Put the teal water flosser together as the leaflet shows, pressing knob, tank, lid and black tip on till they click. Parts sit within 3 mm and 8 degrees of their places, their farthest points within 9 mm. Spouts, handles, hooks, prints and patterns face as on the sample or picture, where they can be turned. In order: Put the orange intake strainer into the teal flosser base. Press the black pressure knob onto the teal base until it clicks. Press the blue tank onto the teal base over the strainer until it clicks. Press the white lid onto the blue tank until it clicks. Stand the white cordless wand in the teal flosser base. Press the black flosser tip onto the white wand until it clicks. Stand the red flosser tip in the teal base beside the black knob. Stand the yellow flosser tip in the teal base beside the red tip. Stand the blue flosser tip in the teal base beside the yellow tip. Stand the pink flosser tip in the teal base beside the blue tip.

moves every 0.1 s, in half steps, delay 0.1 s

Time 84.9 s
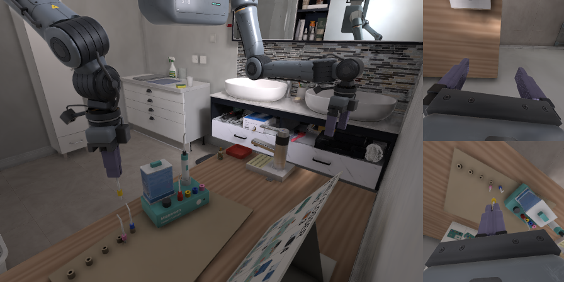C523 R444574374500600500496500600003e387460392 L614577450500600500576500565094e553529516

R536484527502464500500
R538482527502464500500
R538482527500464500500e518500486
R536482527500464500500e520496484
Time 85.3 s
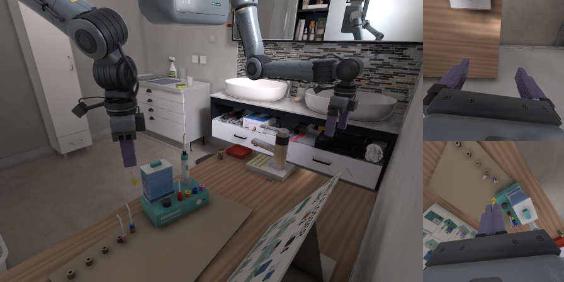C523 R452570380500600500468500595003e390461390 L614577450500600500576500565094e553529516

R536482527500464500500e520502486
R536482527500466500500
R535484529500466500500
R536482527500464500500
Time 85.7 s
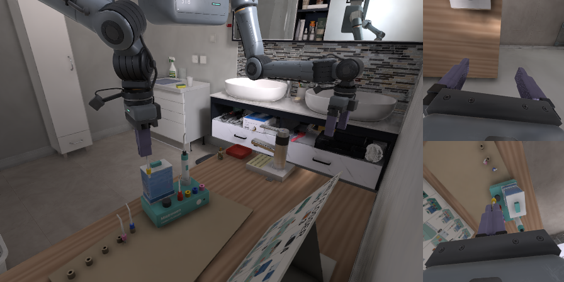C523 R461566386500600500441500581003e396462386 L614577450500600500576500565094e553529516

R536482527500464500500
R536482527500464500500
R536482527500464500500
R536482527502464500500
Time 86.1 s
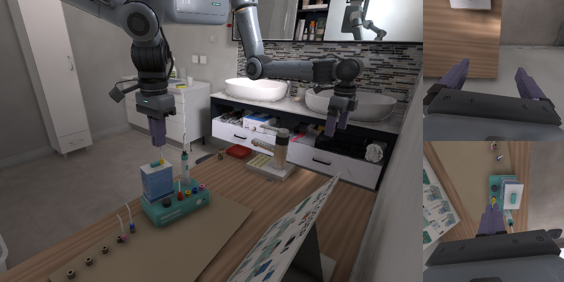C523 R469562392500600499420500561003e403464382 L614577450500600500576500565094e553529516

R536482527502464500500
R536482527500466500500
R536482527500466500500e544500485
R536484527500464500500e548492483
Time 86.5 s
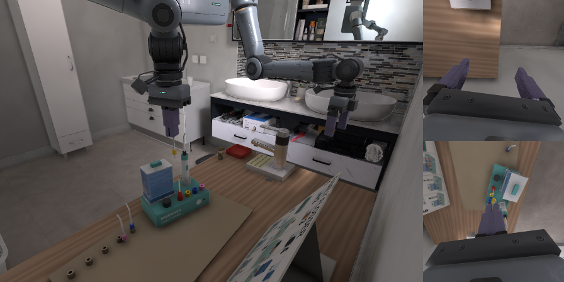C523 R477558398500600500407500537003e411464379 L614577450500600500576500565094e553529516

R532492523500464500500e546486483
R526500518500464500500e540494489
R516516512500464500500e526504494
R508532508500464500500
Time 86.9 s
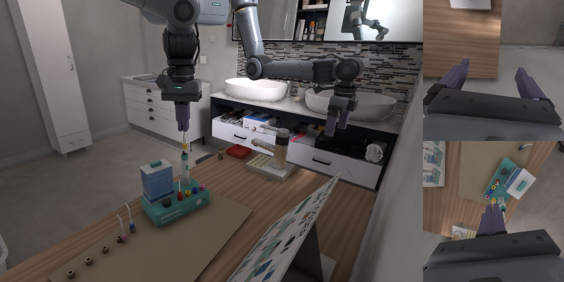C523 R483557402500600500401500512003e419463376 L614577450500600500576500565094e553530516

R504542504500466500500
R502548502500464500500
R500550500500464500500
R500548500500464498500
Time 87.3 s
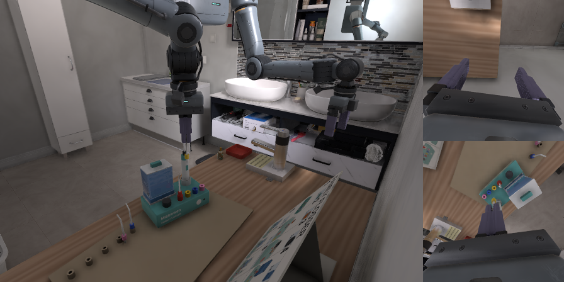C523 R484567403500600500401500485003e422467376 L614577450500600500576500565094e553529516

R500548500500464498500
R500550500500464500500
R500550500500464500500
R500548500500466498500
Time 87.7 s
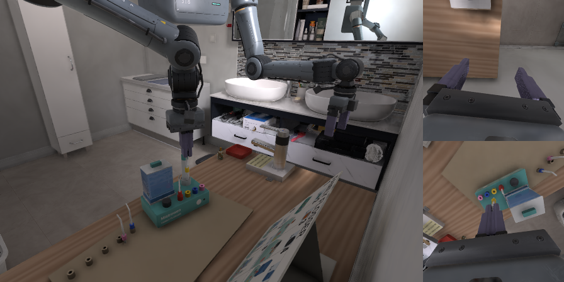C523 R484579403500600500411500455003e425473377 L614577450500600500576500565094e553529516

R500544500500472498500
R500540500500478500500
R500524500500486500500
hold
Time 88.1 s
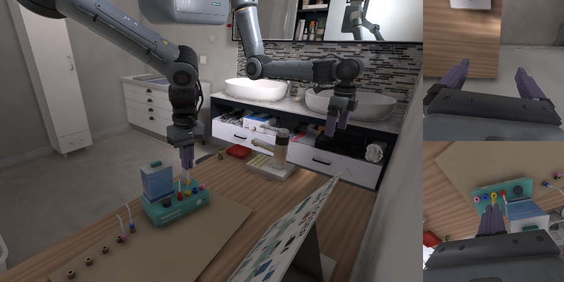C523 R484588403500600500420500440003e426476378 L614577450500600500576500565094e553529516

hold
hold
R500506500500498500500
R500514500
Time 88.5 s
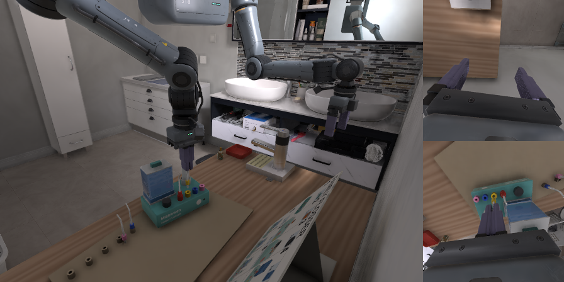C523 R484588403500600500420501439003e426476378 L614577450500600500576500565094e553529516

R500510500500498500500
hold
R500500500
hold
hold
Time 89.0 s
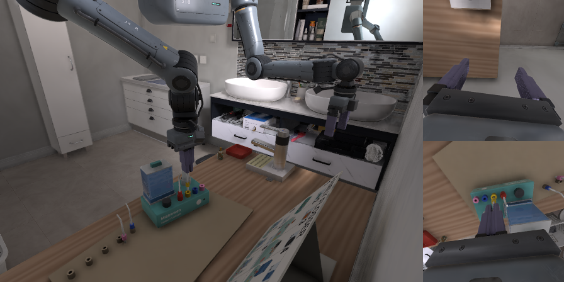C523 R483589403500600500421500438003e427477378 L614577450500600500576500565094e553529516

R500504500
R498510502
R498512502
R500512500
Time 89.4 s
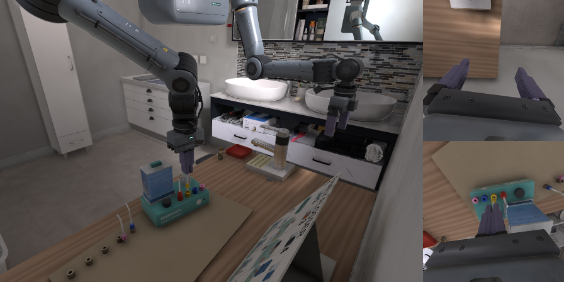C523 R483591403500600500421500439003e427478379 L614577450500600500576500565094e553529516

R500518500
R500524500
R500518500
hold
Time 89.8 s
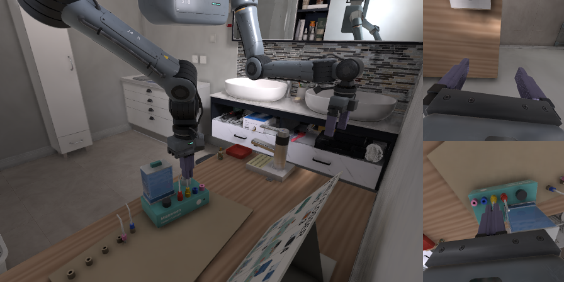C523 R483595403500600500421500438003e428480379 L614577450500600500576500565094e553529516

hold
R500504500500500500510
R500504500500500500506
hold
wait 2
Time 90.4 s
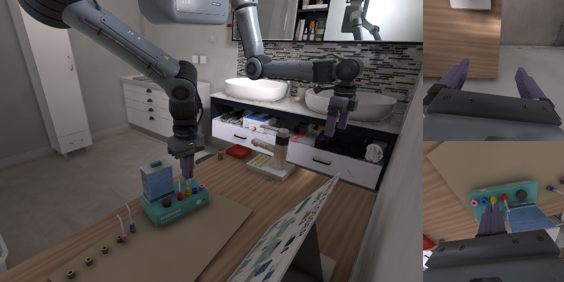C523 R483595403500600500421500438007e428480379 L614577450500600500576500565094e553529516

hold
R500498500500500500509
hold
hold
hold
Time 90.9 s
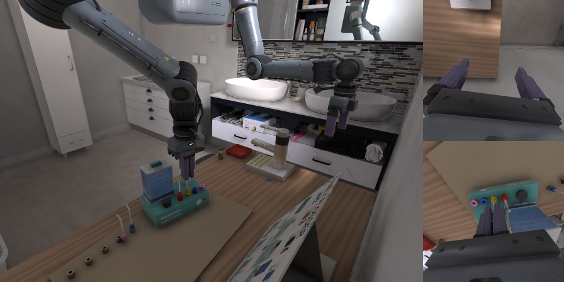C523 R483595403500600501421500438007e428480379 L614577450500600500576500565094e553529516

hold
hold
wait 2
R500490500
R500478500
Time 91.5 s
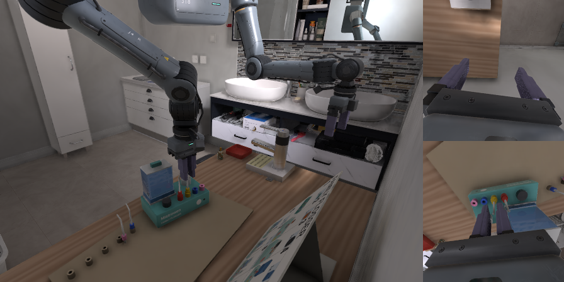C523 R483595403500600501421500438016e428480379 L614577450500600500576500565094e553529516

R500464498500504500500
R500456500500512500504
R500456500500520500500
R496464498500526500500
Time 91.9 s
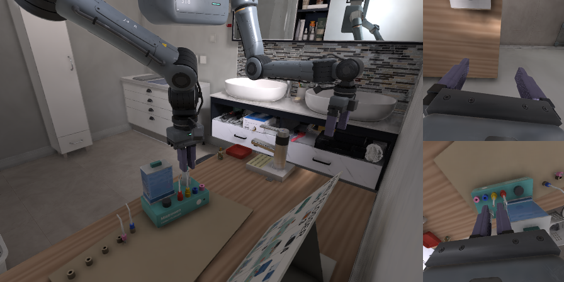C523 R483586403500600500416500446016e425476378 L614577450500600500576500565094e553529516

R492474496500532500500
R488484494500536500500
R482492490500536500500
R478498488500536502500
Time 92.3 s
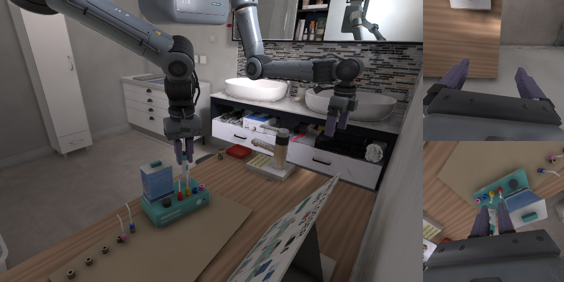C523 R481581401501600500405501469020e420474379 L614577450500600500576500565094e553529516

R476500486500538502500
R476502486500538500500
R476502486500536500500
R476500486500536500500
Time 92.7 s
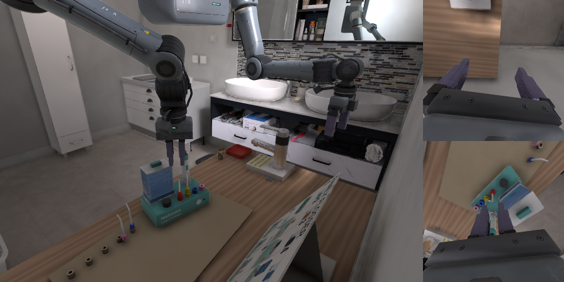C523 R475582398500600500400500498020e414473380 L614577450500600500576500565094e553529516

R476500486500536500500
R474500486500536500500
R476500486500538500500
R476500486500538500500
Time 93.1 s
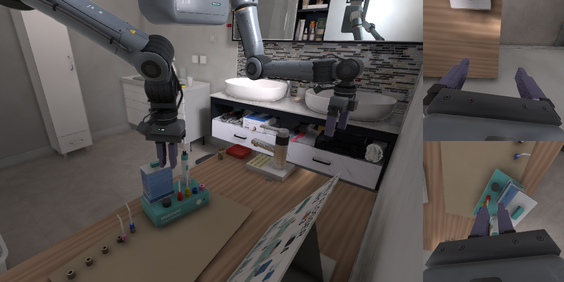C523 R470582395500600500403500523020e410472381 L614577450500600500576500565094e553529516

R474502486500536500500
R474502486500536500500e480488506
R476500486500536500500
R476500486500536500500
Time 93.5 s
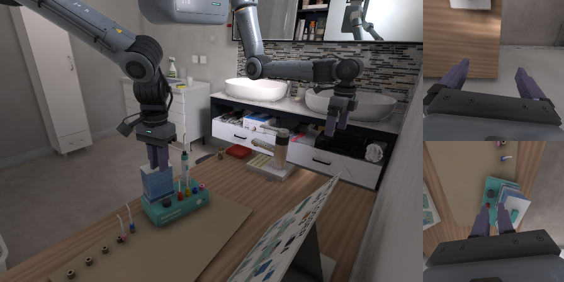C523 R465582392500600500413500550020e404471383 L614577450500600500576500565094e553529516

R476500488500536500500
R476500486500536500500
R476500486500536500500
R476500486500538500500
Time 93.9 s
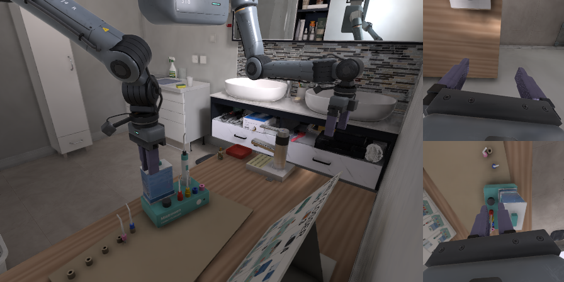C523 R459582389500600500431500572020e400469385 L614577450500600500576500565094e553529516

R474500486500538500500
R476502486500536500500
R476502486500536500500
R476500486500536500500
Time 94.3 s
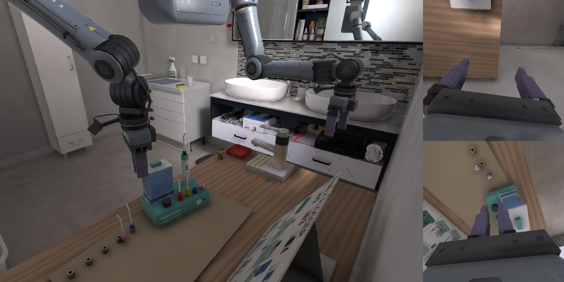C523 R453582386500600500458500591020e394467388 L614577450500600500576500565094e553529516

R474500486500536500500
R476500486500536500500
R476500488500536500500
R476502488500538500500
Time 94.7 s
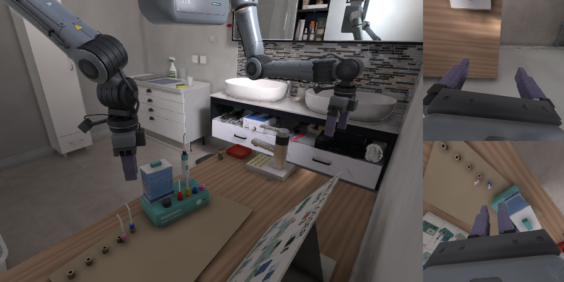C523 R448582383500600500485500599020e391465390 L614577450500600500576500565094e553529516

R480506488500538500500
R484510490500536500500
R492518494500536500500
R496524498500536500500
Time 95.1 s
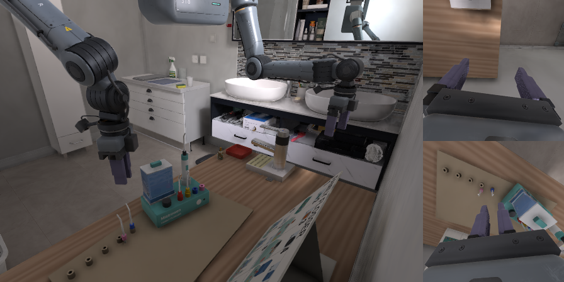C523 R444584381500600500510500599020e389464391 L614577450500600500576500565094e553529516

R498528500500536500500
R500530502500536500500
R500530500500536500500e516512492
R500530500500536500500
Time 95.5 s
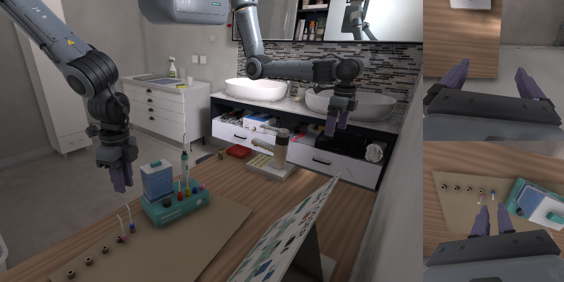C523 R444590381500600500538500593020e391468390 L614577450500600500576500565094e553529516

R500528498500532500500
R500530502500524500500
R500524500500516500500
R500516500500508500500
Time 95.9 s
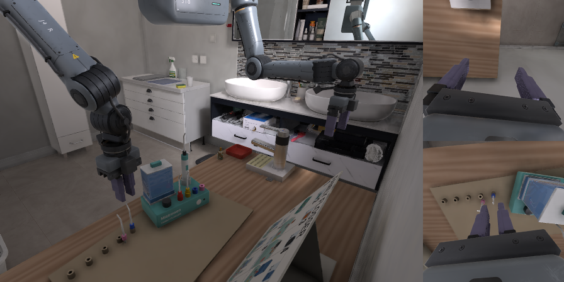C523 R444597381500600500557500582020e394471389 L614577450500600500576500565094e553529516

R500508500
hold
R500500500
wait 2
R500510498
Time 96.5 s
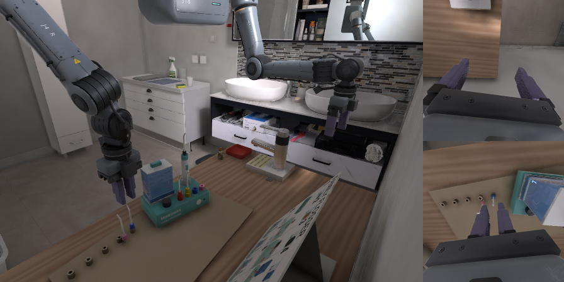C523 R444598381500600500559500581020e395472389 L614577450500600500576500565094e553529516

R502524498
R502538500
R502544500
R500536500
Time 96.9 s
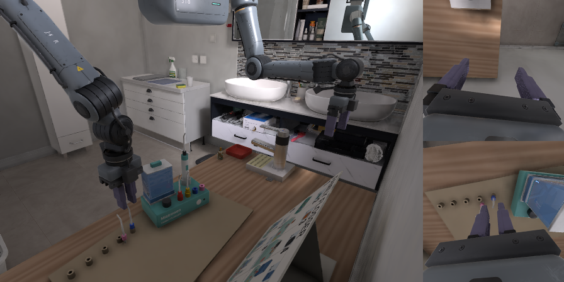C523 R444605380500600500559500581020e399477388 L614577450500600500576500565094e553529516

R500522500500502500480
hold
R500502500
R500502500
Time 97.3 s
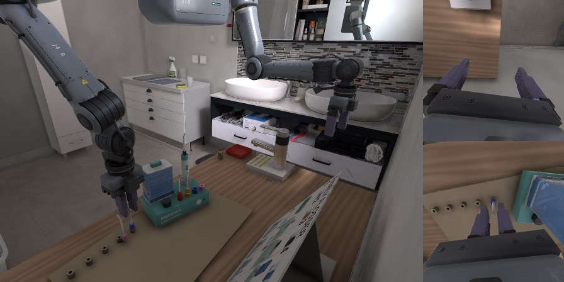C523 R444609380500600500559500580010e400479388 L614577450500600500576500565094e553529516

hold
hold
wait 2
R500494500
R500484500498498502500
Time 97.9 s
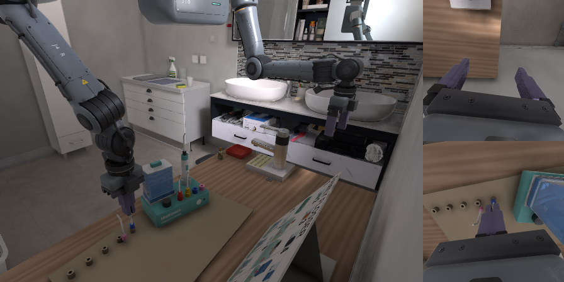C523 R444609380500600500559499580003e400479388 L614577450500600500576500565094e553529516

R498468500500494500500
R500458500500490500500
R500452498500482500500
R500450500500474500500
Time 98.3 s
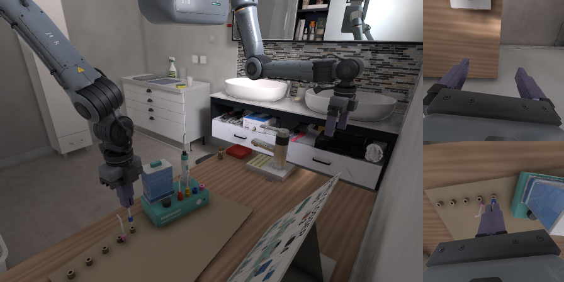C523 R444601380500600500554500584003e397475389 L614577450500600500576500565094e553529516

R500448500500468500500
R500450500500464500500
R500452500500462500500
R500452500502462500500
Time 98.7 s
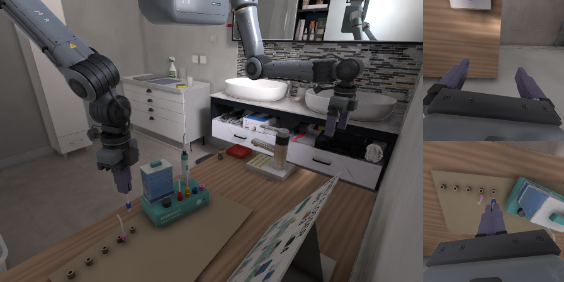C523 R444590380500600499531500595003e392468390 L614577450500600500576500565094e553529516

R500452500500464500500
R500452500500464500500
R500452500500464502500
R502454500500464502500
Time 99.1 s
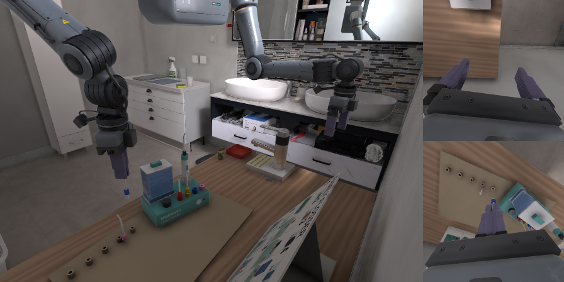C523 R444577380500600500499500600003e387462392 L614577450500600500576500565094e553529516

R506460502500462500500
R512466508500462500500
R522476514500464500500
R532486519500464500500
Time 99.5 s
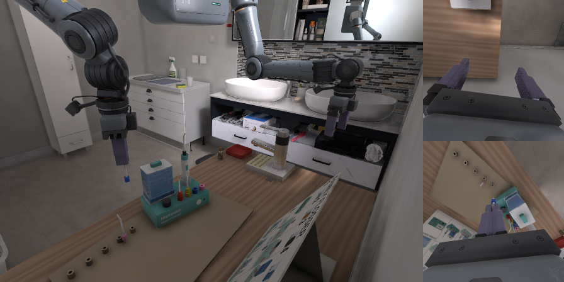C523 R447570382500600499471501596003e386460392 L614577450500600500576500565094e553529516

R538494523502464500500
R540496525502464500500e530506479
R542496525500464500500e532508479
R540496523498464500500
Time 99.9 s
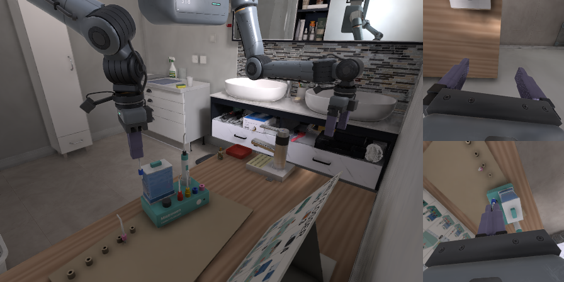C523 R456568387500600500445500584003e392462388 L614577450500600500576500565094e553529516

R538498527500462500500
R540496527500462500500
R540496525500464500500
R540498525500464500500
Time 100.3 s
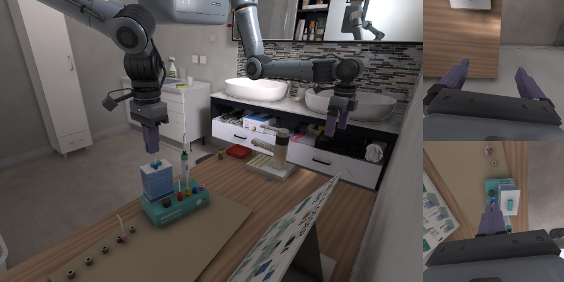C523 R464568392500600500426500567003e397464385 L614577450500600500576500565094e553529516

R540498525500464500500
R540496525500464500500
R540496525500464500500
R540496525500464500500
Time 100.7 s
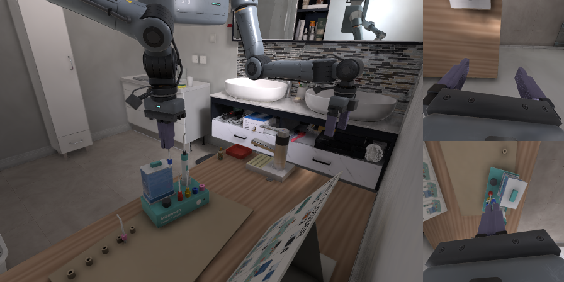C523 R474567398500600500408501540003e408469381 L614577450500600500576500565094e553529516

R540496525500462500500e550506485
R540498525500462500500
R540498525500464500500
R538498525500464500500
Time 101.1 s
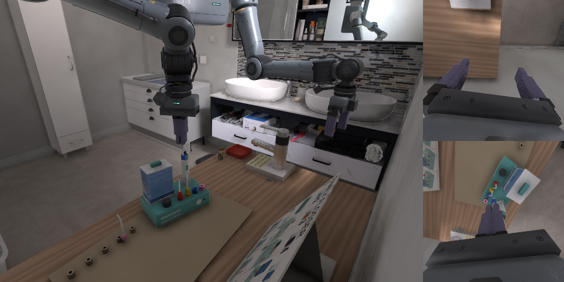C523 R482566403500600500401500516003e417470378 L614577450500600500576500565094e553529516

R532504521500464500500
R526516514500464500500
R516528510500464500500
R508538504500464500500
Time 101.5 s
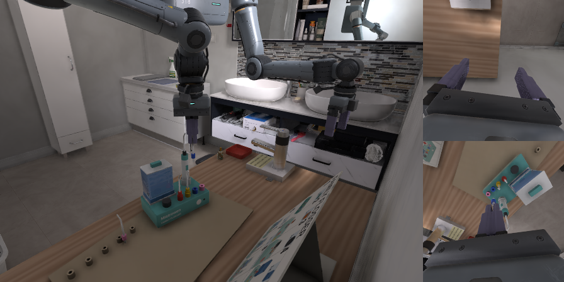C523 R488570407500600500401500484003e427474377 L614577450500600500576500565094e553529516

R502546502500462500500
R500548502500462500500
R500548500500464500500
R498548498500466500500
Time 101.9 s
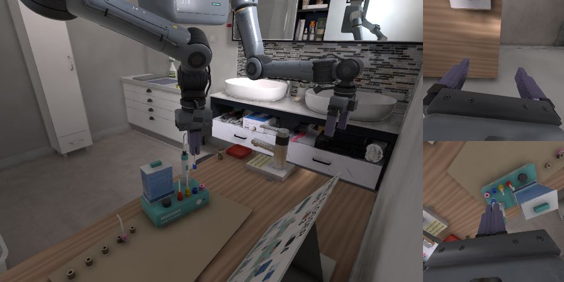C523 R489579407500600500409500459003e429477378 L614577450500600500576500565094e553529516

R500546500500470498500e510512504
R500542500500474500500
R500530500500482500500
R500520500
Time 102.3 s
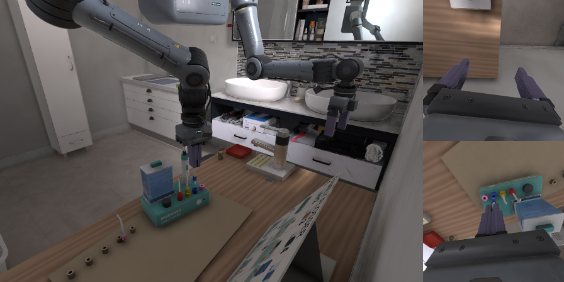C523 R489589407500600500420500440003e432481379 L614577450500600500576500565094e553529516

R500510500500498500500
hold
R500500500
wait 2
R500504500
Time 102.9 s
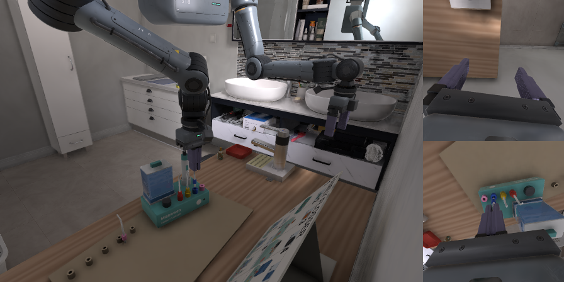C523 R489591407500600500421500439003e432482379 L614577450500600500576500565094e553529516

R500508498
R500510498
R500512500
R500520500
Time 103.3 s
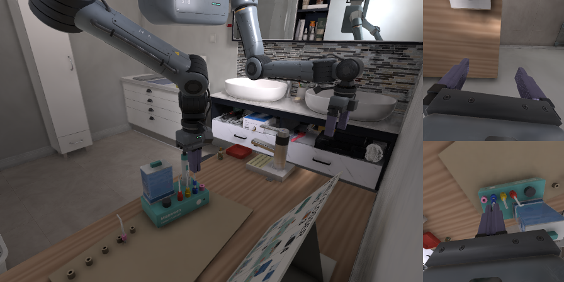C523 R489592407500600500421500439003e432483380 L614577450500600500576500565094e553529516

R500524500
R500516500
hold
hold
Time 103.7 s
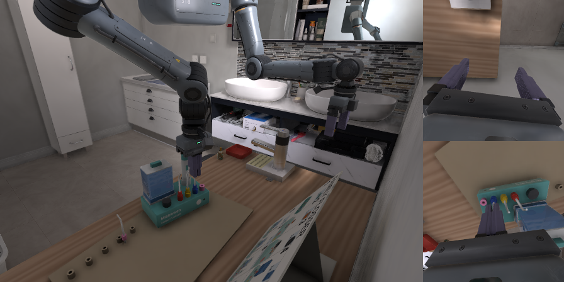C523 R489596407500600500421500439003e433484380 L614577450500600500576500565094e553529516

R498504500500500498510
R498504500500500500505
R500504500500500500500
hold
